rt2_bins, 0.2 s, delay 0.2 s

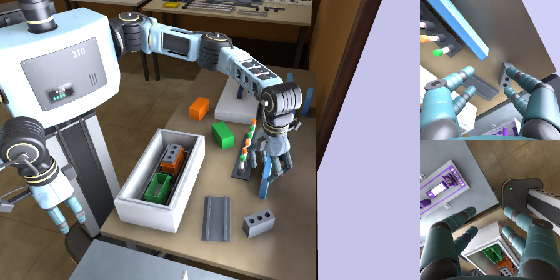R 361 -200 189, 0 0 -100, -100 6 0, 41, tips 19 -29 131, 19 29 131, -19 29 131, -19 -29 131. L 610 234 169, 0 0 -100, 97 -24 0, 48, tips 19 32 130, 19 -32 131, -19 -32 131, -19 32 131. Base. Camera 840 -260 735, -49 56 -66, 75 66 0

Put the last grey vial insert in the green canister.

0 128 128 128 128 128 128 161 128 128 128 128 128 128 128 128 128 128 128 128 128 128 128 128 128 128 145 128 128 128 128 128 128 128 128 128 128 128 128 129 142 114
